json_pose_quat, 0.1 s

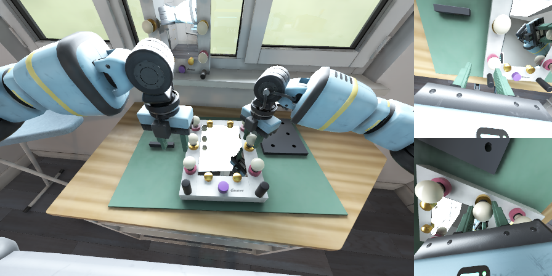R 557 -131 88, 0 0 -100, -79 -61 0, 39. L 459 111 160, 0 0 -100, -9 -100 0, 50. Base. Camera 221 5 459, 67 5 -74, 7 -100 0
{"right": {"position": [0.557, -0.131, 0.088], "rotation": [0.002, -0.897, 0.442, 0.000], "gripper": 0.039}, "left": {"position": [0.459, 0.111, 0.160], "rotation": [0.002, 0.999, -0.047, 0.001], "gripper": 0.050}, "base": [0.000, 0.000, 0.000]}

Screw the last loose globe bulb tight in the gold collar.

{"right": {"rotation": [-0.004, -0.775, 0.632, 0.001], "gripper": 0.035}, "left": {"position": [0.462, 0.125, 0.162], "rotation": [0.002, 0.999, 0.033, -0.001]}}
